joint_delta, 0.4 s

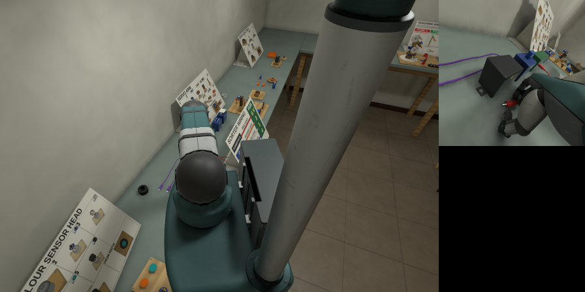R joints 88 96 83 -37 16, 99 -495 -5, 16 -3 -99, -18 -98 0, 21, tips 17 22 106, 17 72 107, 7 43 74. Torso joints 943. Base. Camera 56 336 1043, -8 -71 -70, -99 11 0

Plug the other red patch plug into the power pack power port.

R500504496500501492t500504500i500492500m500500500 B500500500
